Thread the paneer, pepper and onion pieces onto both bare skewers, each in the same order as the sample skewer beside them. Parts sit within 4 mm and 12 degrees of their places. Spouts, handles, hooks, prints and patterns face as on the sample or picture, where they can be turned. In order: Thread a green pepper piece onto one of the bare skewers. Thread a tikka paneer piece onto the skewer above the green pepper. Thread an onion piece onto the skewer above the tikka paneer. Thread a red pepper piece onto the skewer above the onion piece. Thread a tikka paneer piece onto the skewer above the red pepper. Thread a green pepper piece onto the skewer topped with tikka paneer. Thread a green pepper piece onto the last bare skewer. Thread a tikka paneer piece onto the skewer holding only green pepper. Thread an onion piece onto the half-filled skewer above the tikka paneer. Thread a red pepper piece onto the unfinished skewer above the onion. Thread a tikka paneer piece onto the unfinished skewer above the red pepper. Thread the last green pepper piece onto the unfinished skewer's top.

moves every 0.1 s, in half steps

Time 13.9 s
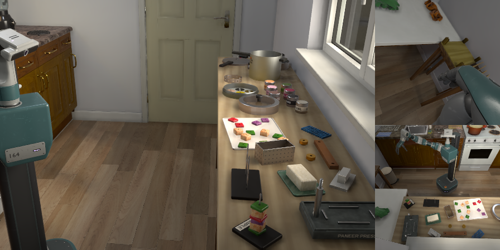C522 R388601430500600500552500415096t515488623i521606624m504606625r487607622l472604602e317603480

R500498503
R500494503
R502484504e501488498
R502472504e498474499
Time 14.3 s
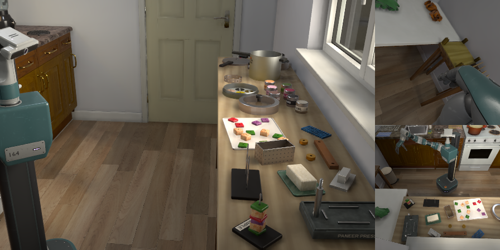C522 R388599430500600501553500415096t515488623i521606624m504606625r487607622l472604602e317602480

R502460504e500462500
R500450503e506456502
R500448503e506454502
R500452503e502458501
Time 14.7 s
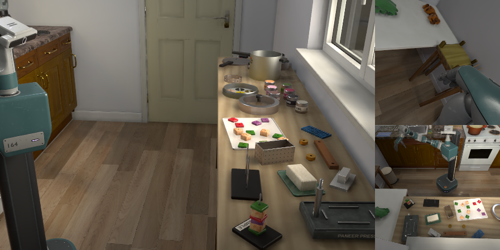C522 R388588430500600501553500415096t515488623i521606624m504606625r487607622l472604602e318592480

R500456503e500460500
R499458504e500462500
R501460506e500464500
R502460504e501464498
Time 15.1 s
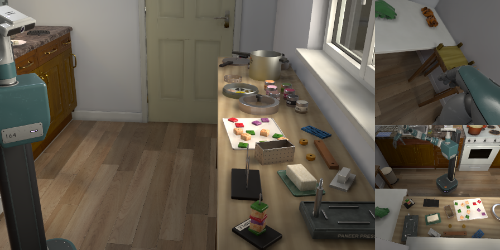C522 R388579430500600501553500415096t515488623i521606624m504606625r487607622l472604602e318583480

R502460504e501462498
R500462503e498462499
R500460503e498462499
R500460503e498462499
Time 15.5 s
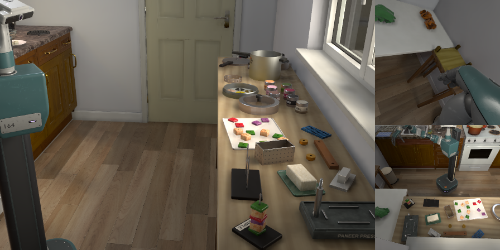C522 R388571430500600501553500415096t515488623i521606624m504606625r487607622l472604602e318574480

R500470503e495468496
R500484503e495484496
hold
hold
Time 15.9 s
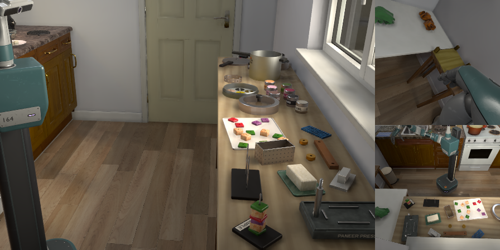C522 R388568430500600501552500415096t515488623i521606624m504606625r487607622l472604602e317570480

hold
hold
R501498506
B500502501
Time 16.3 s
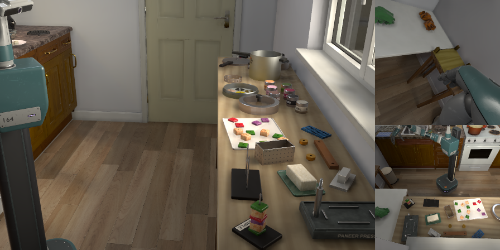C522 R388568430500600501553500415096t515488623i521606624m504606625r487607622l472604602e317570480

B500507502
B500513505
B500521507
B500528510
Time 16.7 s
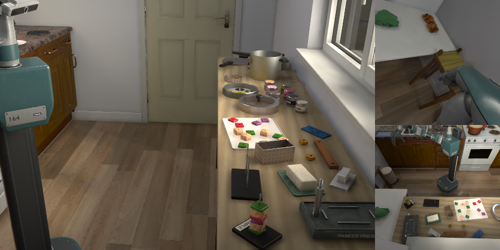C522 R396568435500600501554500416096t515488623i521606624m504606625r487607622l472604602e323570482

B501534512
B501539514
B500544516
B499549517
